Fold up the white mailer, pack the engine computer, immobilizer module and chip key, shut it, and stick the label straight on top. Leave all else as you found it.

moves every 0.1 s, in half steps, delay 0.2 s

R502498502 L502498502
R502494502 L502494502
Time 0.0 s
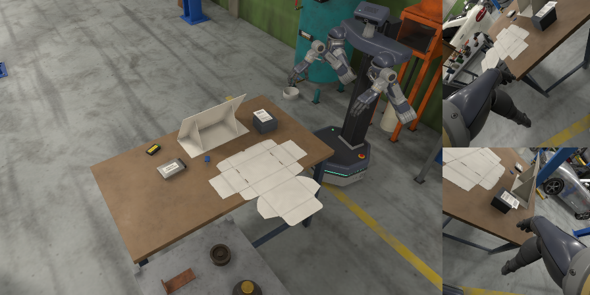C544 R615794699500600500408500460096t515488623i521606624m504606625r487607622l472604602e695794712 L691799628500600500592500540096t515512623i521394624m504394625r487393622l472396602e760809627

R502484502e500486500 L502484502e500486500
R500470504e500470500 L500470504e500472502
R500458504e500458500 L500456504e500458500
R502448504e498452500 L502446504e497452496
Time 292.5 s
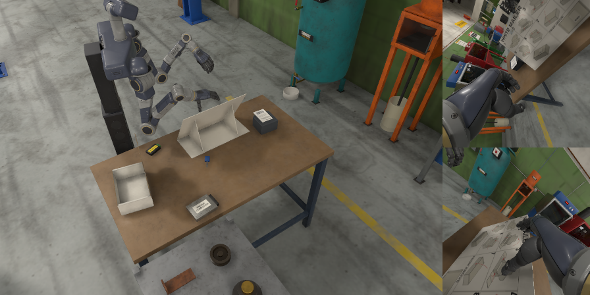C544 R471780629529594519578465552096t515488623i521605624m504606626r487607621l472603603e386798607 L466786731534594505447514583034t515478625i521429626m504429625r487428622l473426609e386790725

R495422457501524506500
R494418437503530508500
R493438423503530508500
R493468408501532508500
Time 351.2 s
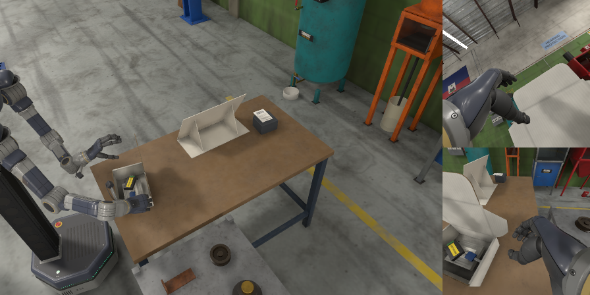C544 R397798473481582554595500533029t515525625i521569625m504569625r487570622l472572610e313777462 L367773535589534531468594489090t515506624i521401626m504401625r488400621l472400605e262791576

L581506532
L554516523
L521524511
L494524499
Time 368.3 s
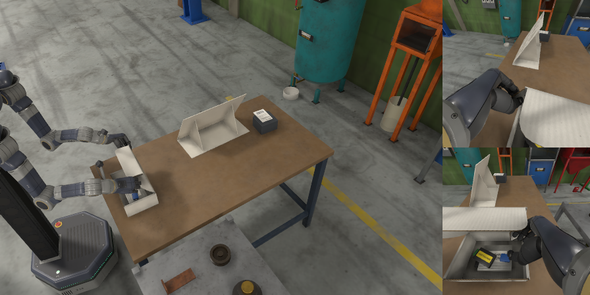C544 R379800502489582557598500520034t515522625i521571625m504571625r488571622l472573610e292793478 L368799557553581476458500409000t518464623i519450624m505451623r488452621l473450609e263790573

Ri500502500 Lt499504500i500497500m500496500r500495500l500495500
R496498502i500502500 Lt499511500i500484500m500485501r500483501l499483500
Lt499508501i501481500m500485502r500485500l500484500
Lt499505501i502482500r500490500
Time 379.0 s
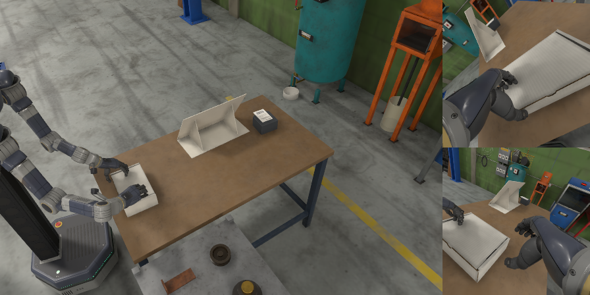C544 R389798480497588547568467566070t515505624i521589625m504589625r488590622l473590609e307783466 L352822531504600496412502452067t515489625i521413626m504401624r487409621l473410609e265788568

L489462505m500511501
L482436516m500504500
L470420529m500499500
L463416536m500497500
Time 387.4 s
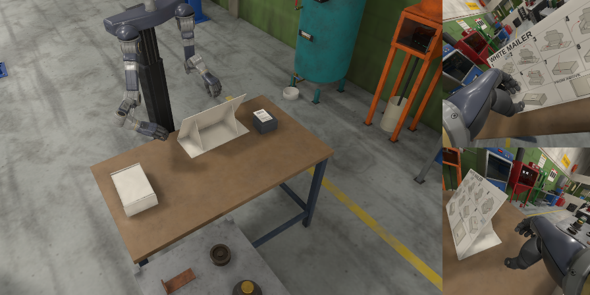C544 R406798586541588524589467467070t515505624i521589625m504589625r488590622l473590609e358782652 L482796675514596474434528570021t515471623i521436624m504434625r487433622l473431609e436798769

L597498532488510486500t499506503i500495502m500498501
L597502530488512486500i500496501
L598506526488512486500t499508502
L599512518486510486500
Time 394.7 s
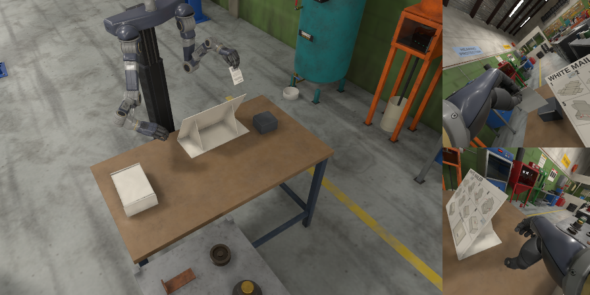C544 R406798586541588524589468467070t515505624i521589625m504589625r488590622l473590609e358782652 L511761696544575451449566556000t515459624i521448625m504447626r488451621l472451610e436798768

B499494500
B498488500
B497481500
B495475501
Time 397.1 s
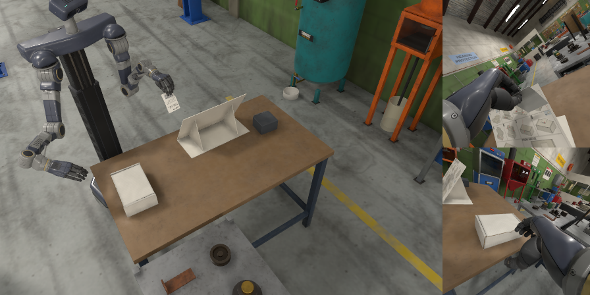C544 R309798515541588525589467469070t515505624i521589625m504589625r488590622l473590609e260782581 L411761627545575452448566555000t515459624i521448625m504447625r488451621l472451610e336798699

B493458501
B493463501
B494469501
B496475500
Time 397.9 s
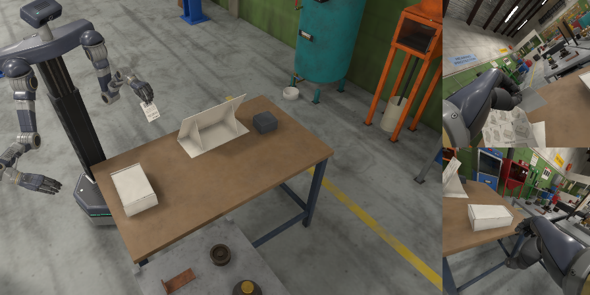C544 R287798499541588525589467469070t515505624i521589625m504589625r488590622l473590609e237783565 L389761612545576453448566555000t515459624i521448625m504448625r488451621l472451610e313798683

B501494505
B502489510
B502483516
B503477521
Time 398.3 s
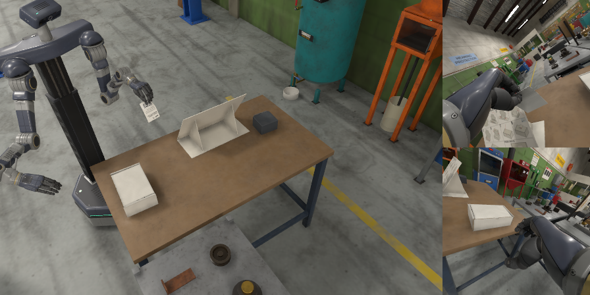C544 R289797498540588525590468471070t515505624i521589625m504589625r488590622l473590609e237782562 L389762612546575453447566553000t515459624i521448625m504448625r488451621l472451610e311798681

B504471525
B506467529
B507462534
B507458538
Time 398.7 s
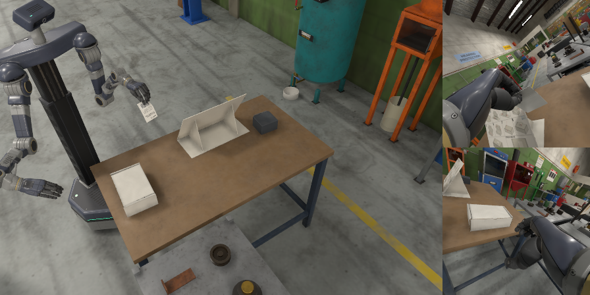C544 R293798490538588528592467477070t515505624i521589625m504589625r488590622l473590609e238782551 L385761611549575457443566549000t515459624i521448625m504448625r488451621l472451610e302798675

B508454542
B509450545
B510446548
B510443551
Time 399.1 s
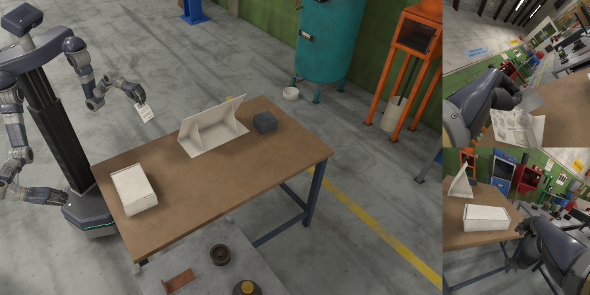C544 R304797479534588533594468489070t515505624i521589625m504589625r488590622l473590609e241782531 L379761611554575463437566542000t515459624i521448625m504448625r488451621l472451610e289798663

B511440554
B512438556
B513436558
B513435559
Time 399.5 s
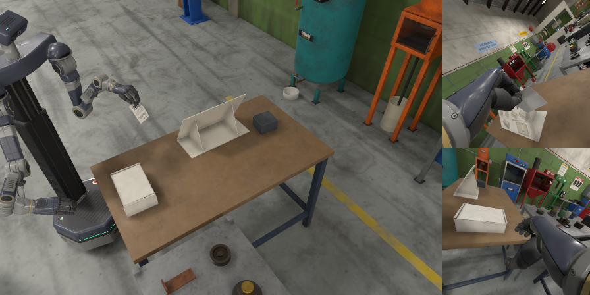C544 R319798465529588538594468504070t515505624i521589625m504589625r488590622l473590609e248782507 L372761608560575473431566531000t515459624i521448625m504448625r488451621l472451610e275798645

B513434560
B513433561
B513433561
B513433560
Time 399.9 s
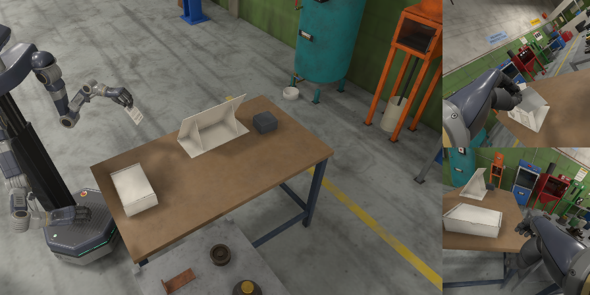C544 R339798454521588543592468521070t515505624i521589625m504589625r488590622l473590609e262782482 L365761604564575484427566518000t515459624i521448625m504448625r488451621l472451610e263798623

B513434559
B512435558
B512437557
B512440555
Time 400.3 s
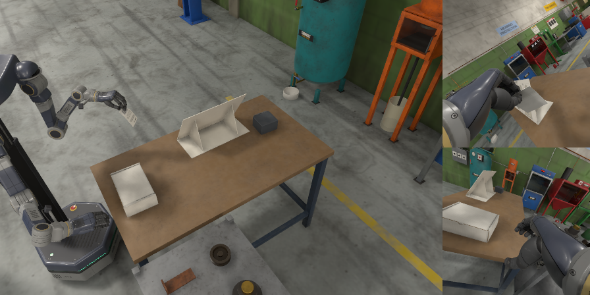C544 R360798446513588546587468538070t515505624i521589625m504589625r488590622l473590609e279782460 L359761598565575496425566505000t515459624i521448625m504448625r488451621l472451610e255798598

B511442552
B510445549
B509448547
Lt500492498i499507497m501504498 B508452543
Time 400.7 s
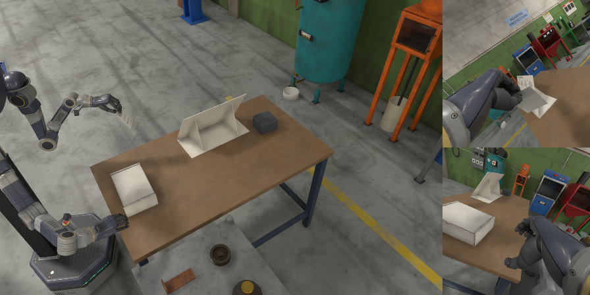C544 R380798442505588547580468551070t515505624i521589625m504589625r488590622l473590609e297782444 L354762592565576506425566493000t515459624i521448625m504448625r488451621l472451610e251798576

B508456539
B507461536
B506466532
B505470527
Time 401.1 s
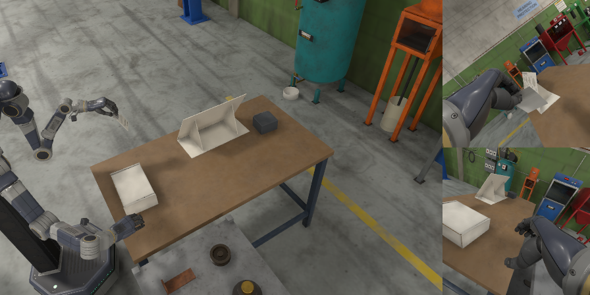C544 R395798442500588548573468561070t515505624i521589625m504589625r488590622l473590609e313782433 L351761587564575514426566483000t515459624i521448625m504447625r488451621l472451610e251798559

B504475522
B503481517
B502486512
B501491508
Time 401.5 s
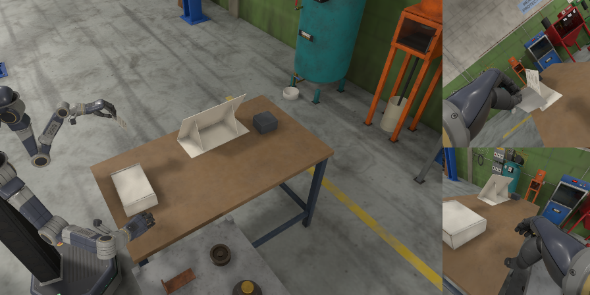C544 R404798442496588548568468566070t515505624i521589625m504589625r488590622l473590609e323782428 L350761584563576519428566478000t515459624i521448625m504447625r488451621l472451610e252798549

hold
hold
R495498507498498500500t500502500i500498500m500499500r500499500l499500500 L498504498
R494502534495486495500t500511500i500490500m500491500r500491500l500492500 L508522467502496496500
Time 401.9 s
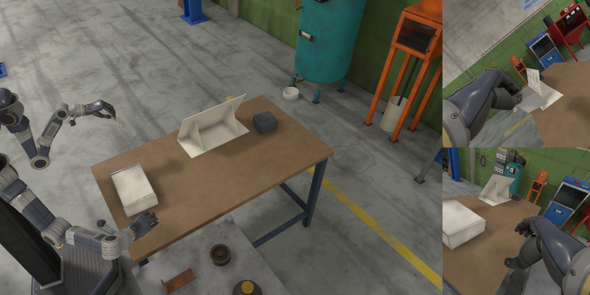C544 R405798443496588547567468566070t515505624i521589625m504589625r488590622l473590609e325783427 L350762584563576520428566477000t515459624i521448625m504447625r488451621l472451610e252798547

R490506561489472491500t500513500i500487500m500488500r500488500l500489500 L520540432503492490500
R487508575487468488500t500512500i500488500m500488500r500488500l500490499 L524548416505492489500
R486508579485468488500t500510500i500489500m500488500r500488500l500490500 L523548414506494487500
R486510579485466488500t500503500i500498500m500499500r500494500l500496500 L522548416506494487500
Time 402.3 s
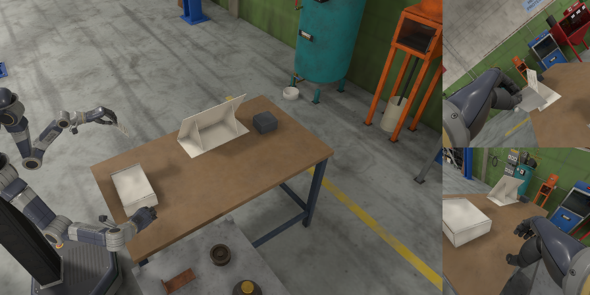C544 R404799454493591540553469579046t515517624i521577625m504578625r488578622l473579609e326783430 L353769572565572524432570476000t515459624i521448625m504447625r488451621l472451610e240797546

R487512577487466488500t501516497i500492499m500497499r500495500l500496500 L522548418505494489500
R485514575487466490500t500503500i500497500m500497500 L524548418505492489500
R483516572487468490500t500504500i500497500m500498500 L524548416503492488500
R483514570487468488500t501516496i500490498m500493499 L524546416504492486500
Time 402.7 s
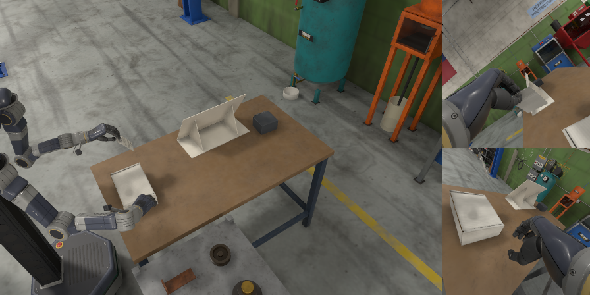C544 R401802470492596528529475593026t515529623i521568625m504572625r488570622l473572609e329782434 L359780554570565530440576476000t515459624i521448625m504447625r488451621l472451610e236797549

R485514571487466488500t500502500i500498500m500499500 L524546418506492487500
R483512574485466488500t500493502i500503501m500500501 L524548418505492489500
R480510578485468488500t499488503 L524548418503494488500
R480506580487468488500 L524548416503494488500
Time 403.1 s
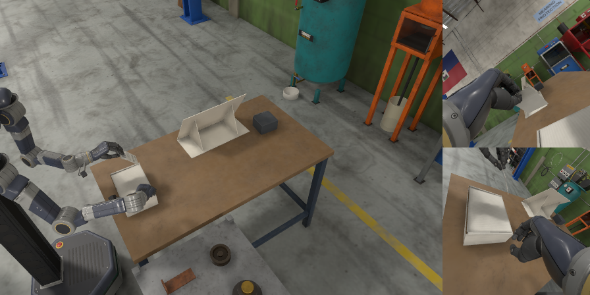C544 R398806485494599516503484599021t515531623i521566625m504569625r488570622l473572609e332780440 L365790536573557537449582475000t515459624i521448625m504447625r488451621l472451610e246798550

R481504572489468491500 L522544422505494491500
R486500545493480493500i500501500 L512526453503496494500
L502508486500498498500
L496500500
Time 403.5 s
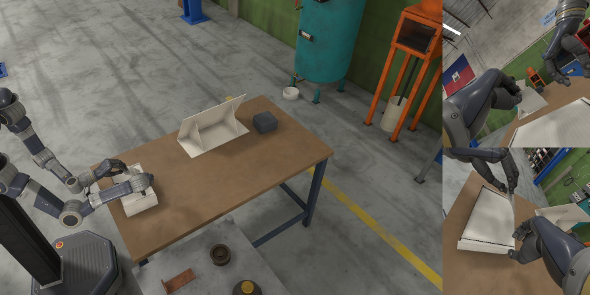C544 R396807499499600507481493598030t515525625i521569626m504570626r488570622l473572609e336777445 L369799521576550542456587476000t515459624i521448625m504447625r488451621l472451610e260797546

hold
Lt501492497m500504498
hold
R500500500 L500500502
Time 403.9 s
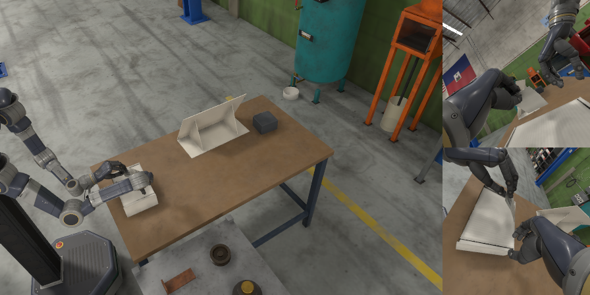C544 R395807499499600507481493598030t515525625i521569626m504570626r488570622l473572609e336778445 L369799520576550542456587476000t515459624i521448625m504447625r488451621l472451610e260797546

R500500500 L500500502
hold
L498498502
hold
hold
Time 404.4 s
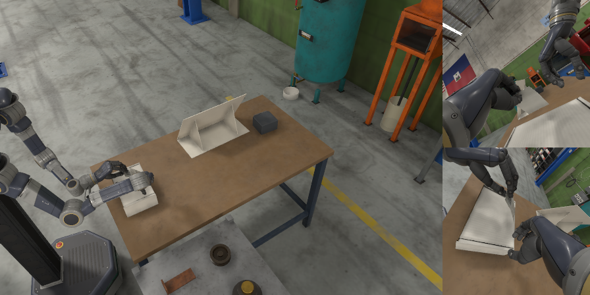C544 R396807499499600507481493598030t515525625i521569626m504570626r488570622l473572609e336777445 L370799521576550542456586476000t515459624i521448625m504447625r488451621l472451610e260797546

L493520505
L491538507
L493536505
R495500507 L494526501
R479508538 L488524497
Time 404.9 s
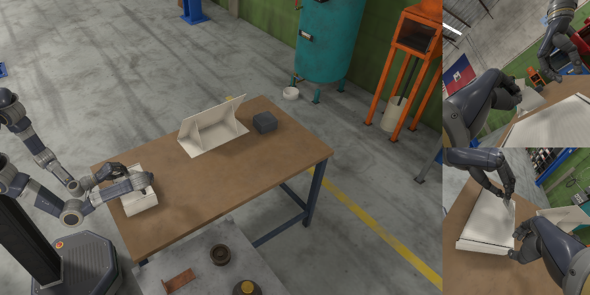C544 R396807499499600507481493598030t515525625i521569626m504570626r488570622l473572609e336777445 L369804521576550542456587476000t515459624i521448625m504447625r488451621l472451610e259797547

R463518570 L481526492
R455522587 L477532489
R453524587e485512524 L477536489
R451528585 L481540492
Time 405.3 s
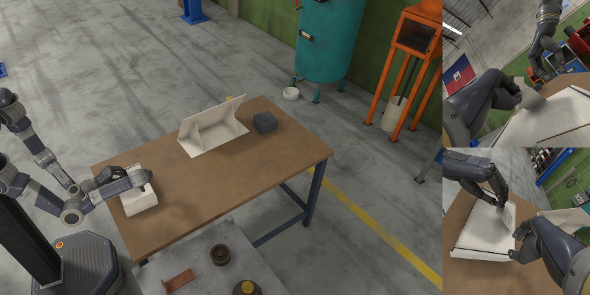C544 R391810509499600507481493598030t515525625i521569626m504570626r488570622l473572609e333780450 L366810520576550542456587476000t515459624i521448625m504447625r488451621l472451610e259797547

R453530575 L487540494
R470518545 L492524497
R488506515 L496508498
hold
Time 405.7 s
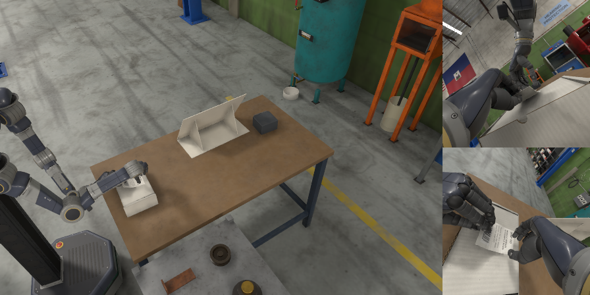C544 R381816526499600506481493598030t515525625i521569626m504570626r488570622l473572609e330782454 L363819519576550542456587476000t515459624i521448625m504447625r488451621l472451610e259797546

hold
hold
L498498500
L498498498
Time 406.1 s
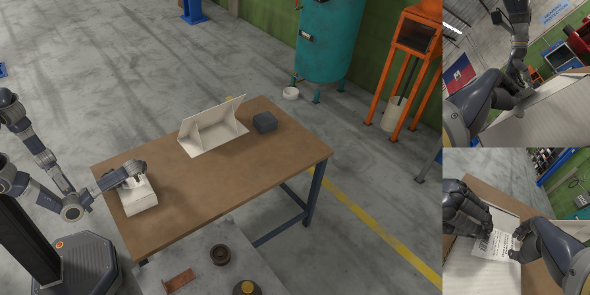C544 R381817527499600507481493598030t515525625i521569626m504570626r488570622l473572609e330783454 L363819519576550542456586476000t515459624i521448625m504447625r488451621l472451610e260797546

R498498498
hold
hold
R498498500 L498498498
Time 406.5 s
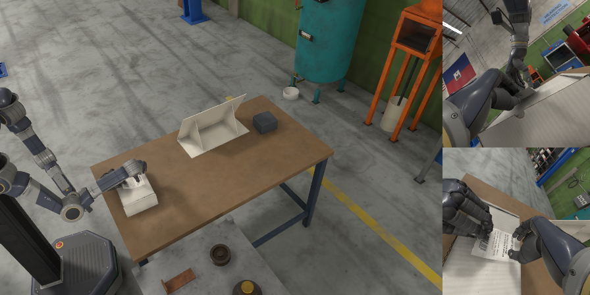C544 R381817527499600507481493598030t515525625i521569626m504570626r488570622l473572609e330783454 L363819518576550542456586476000t515459624i521448625m504447625r488451621l472451610e260797546

hold
R496506500
R490522497
R488528497
R492524497
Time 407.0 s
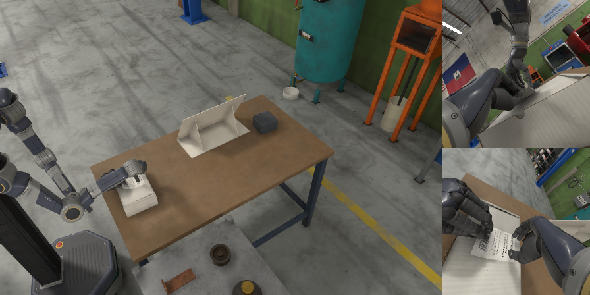C544 R381818527499600507481493598030t515525625i521569626m504570626r488570622l473572609e329783454 L363819518576550542456586476000t515459624i521448625m504447625r488451621l472451610e260797546

R496518498
R496524498
R496526500t500499500
Rt500498500
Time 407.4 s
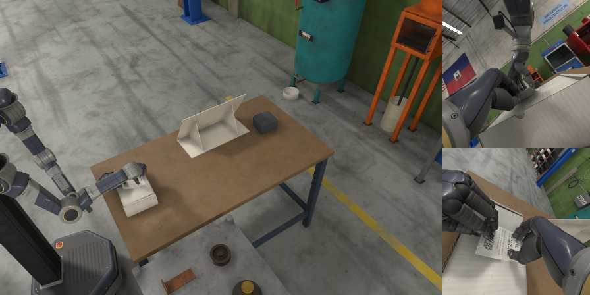C544 R380821526500600507481493598029t515526624i521569626m504570626r488570622l473572609e328784454 L363819518576550542456587476000t515459624i521448625m504447625r488451621l472451610e260797546

Rt500497501
hold
Rt499496501
hold
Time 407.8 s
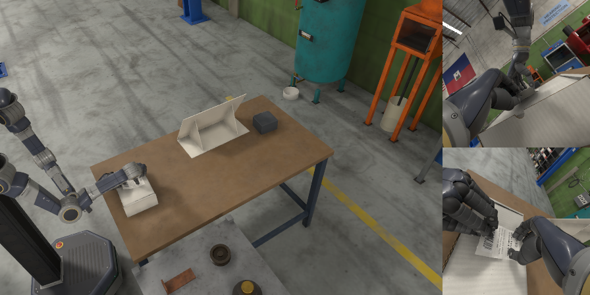C544 R380821526500600506481494598029t516526624i521569626m504570626r488570622l473572609e328784454 L363819518576550542456587476000t515459624i521448625m504447625r488451621l472451610e260797546

hold
Rt499495502 L500500502
R494524499t498495502
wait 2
L503494504t501493498i499505498m500503499
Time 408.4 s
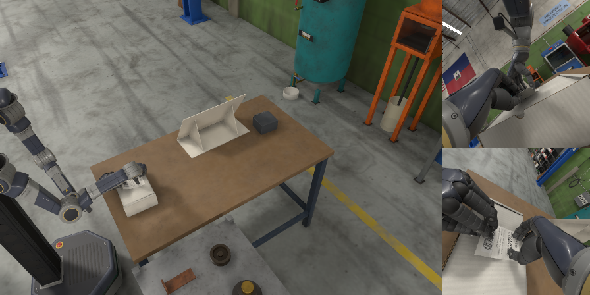C544 R380821526500600506481494598029t516526624i521569626m504570626r488570622l473572609e328784454 L363819518576550542456587476000t515459624i521448625m504447625r488451621l472451610e260797546

Rt498494502 L505490505t500498499i500502499m500501499
L503492504t500501500i500499500m500499500r500499500l500499500
Lt500502500i500498500m500498500r500497500l500497500
Rt498493501 Lt500504500i500497500m500496500r500496500l500496500
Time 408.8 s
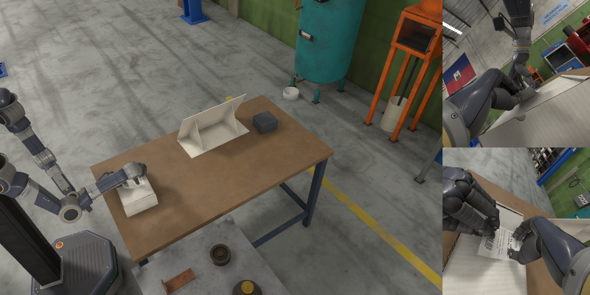C544 R380821526500600506481494598029t516526624i521569626m504570626r488570622l473572609e328784454 L363817518576550542456587476000t515460624i521448625m504447625r488451621l472451610e260797546

Lt499505500i500495500m500495500r500495500l500495500
Rt497493501 Lt499510500i500491500m500492500r500491500l500485500
Lt499510500m500493500r500490501l500488500
Rt497493501 Lt498509500l500492500
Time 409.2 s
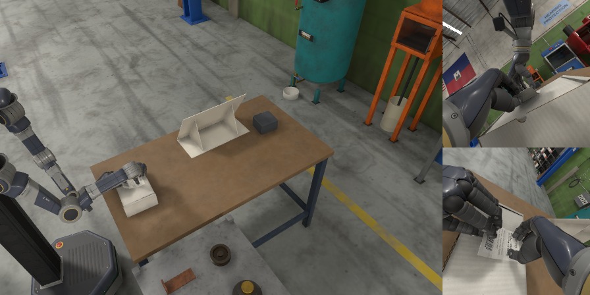C544 R380821526500600506481494598030t516525625i521569626m504570626r488570622l473572609e328784454 L363817519576550542456587476006t516464624i521443625m504442625r488446621l473445609e260797546

Lt498506500
Ll500499500
L498500500t498501500r500499500
L494500497t498499500
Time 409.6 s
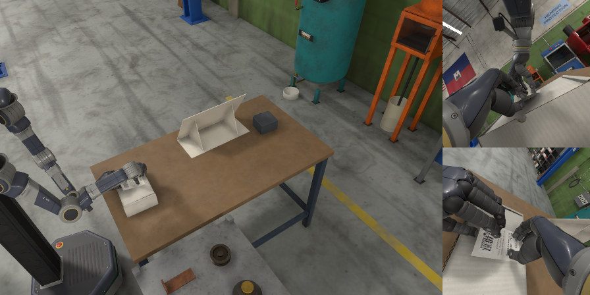C544 R380821527500600506481494598030t515525625i521569626m504570626r488570622l473572609e328784454 L363817519576550542456587476022t515474624i521437625m504436625r488437621l473435610e260797546

Rt497492501 L489500495t498498500
L483498492t498497500
L477496487500500500500
L470494482t498498499
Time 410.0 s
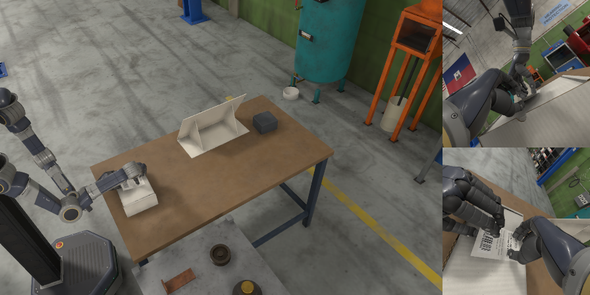C544 R380821527500600506481494598030t516525625i521569626m504570626r488570622l473572609e328784454 L363818518576550542456587475021t516473625i521437625m504436625r488436621l473434610e259797546

Rt495493500 L462492477t497498499
Rt493494500 L453484474
L445476475500502502500t496498499
R495516495t492495501 L442470499497508510500t496498499
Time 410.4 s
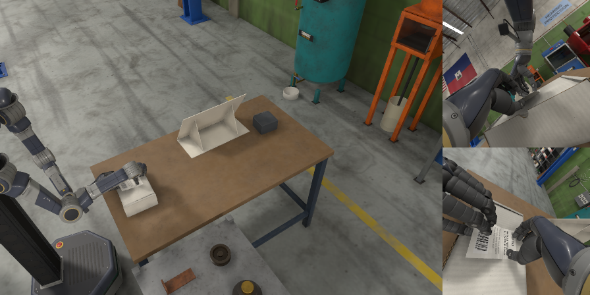C544 R380821527499600506481494598032t518523624i521569626m504570626r488570622l473572609e328784454 L358817515576550542457587475019t517471625i521437625m504436625r488436621l473434610e257797547

R489510493t491496501 L442464527492516517500t496498499
R475508489t491497501 L444460546491518521500t497498499
R464508481t493497500 L450462550491518521500
R455510474t499496501 L452464549491518521500
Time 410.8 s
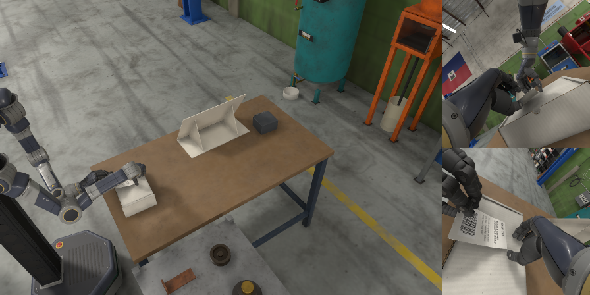C544 R378821526499600506481494598032t513523624i521569626m504570626r488570622l473572609e326785453 L346810517574558534447581476018t513470624i521437625m504436625r488436621l473434610e239797554

R451510472t504496501 L452464547491516521500t501501500
R451510472t507497501 L452464545492516519500e418462528
R455510476t509498501 L454466543494516517500t502501501e428462526
R460510481t511498501 L473478527497510512500t502501501
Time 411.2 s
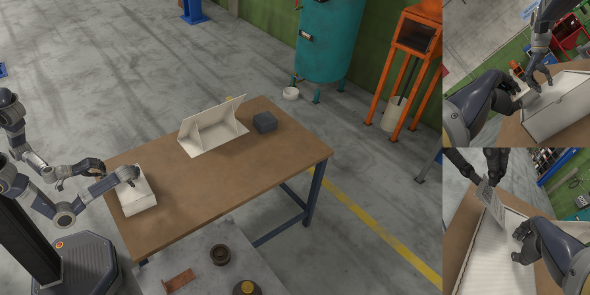C544 R370821521500600507481493598032t505522624i521569626m504570626r488570622l473572609e317790449 L335803528566572521431570479017t512469624i521437625m504436625r488436621l473434610e218790560

R468506484t511499501 L491492509
R481494488t511499501
R493478489 Lt501500500
R512458467t501501500
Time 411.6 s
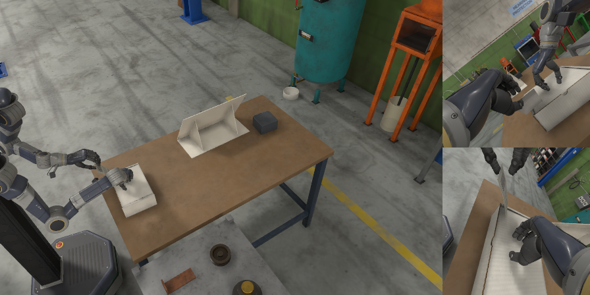C544 R363821517500600506481494598033t514522625i521569626m504570626r488570622l473572609e311793448 L330799532562577515425564482019t514470624i521437625m504436625r488436621l473434610e212787562

R525446441t497503500 Lt501500500
R533442429
R535442428t497502500
R537444428
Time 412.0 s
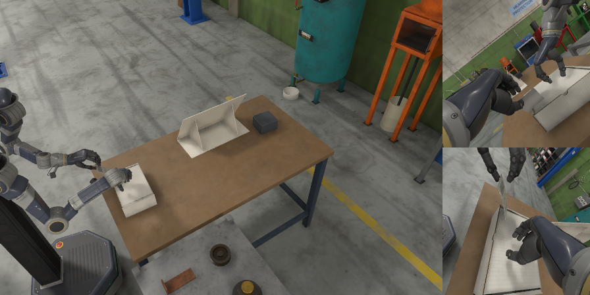C544 R366812509499600507481493598031t517523625i521569626m504570626r488570622l473572609e315792446 L331799532562577515425564482019t515471625i521437625m504436625r488436621l473434610e212787562

R534448434
R519468460
R504488486
hold
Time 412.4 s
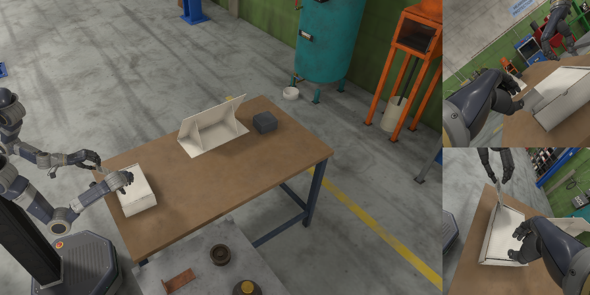C544 R374801494499600507481493598030t515525625i521569626m504570626r488570622l473572609e321788442 L331800532562577515425564482019t516471625i521437625m504436625r488436621l473434610e212787562

hold
Lt499500500
hold
L496498498
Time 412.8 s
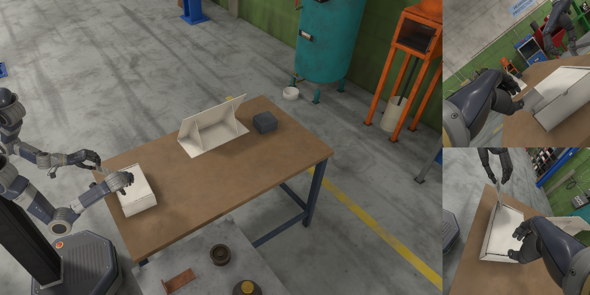C544 R374800493499600507481493598030t515525625i521569626m504570626r488570622l473572609e321788442 L331800532562577515425564482019t516471625i521437625m504436625r488436621l473434610e212787562

R498502500 L497498496
hold
L498500500
hold
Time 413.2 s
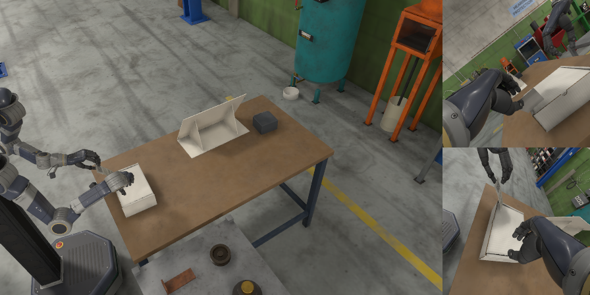C544 R374800493499600507481493598030t515525625i521569626m504570626r488570622l473572609e321788442 L330799532562577515425564482019t515471625i521437625m504436625r488436621l473434610e213787562

hold
L498500500
L500496498503500494500t500499499
L504488497510500487500
L522490489514498486500
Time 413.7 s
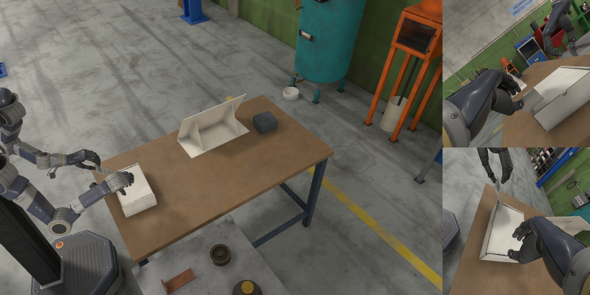C544 R374801493499600507481493598030t515525625i521569626m504570626r488570622l473572609e321788442 L331799532563576516426565482018t515470624i521437625m504436625r488436621l473434610e213787562

L545502477514498486500
L562512471512498485500
L566516470512498485500t500501501
L566516470512498487500
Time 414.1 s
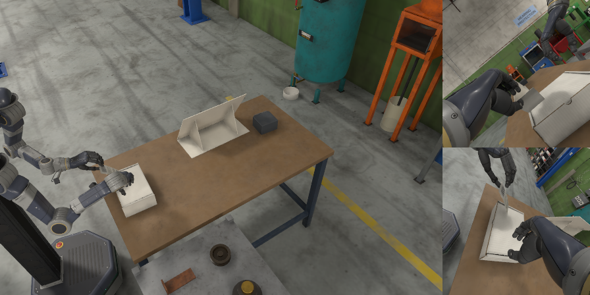C544 R374801494499600507481493598030t515525625i521569626m504570626r488570622l473572609e321788442 L340799528571566524434575488018t515470624i521437625m504436625r488436621l473434610e222792559

L564516470512498487500
L564516470512498487500t501500500
L564518470512498487500
L549512476509500489500
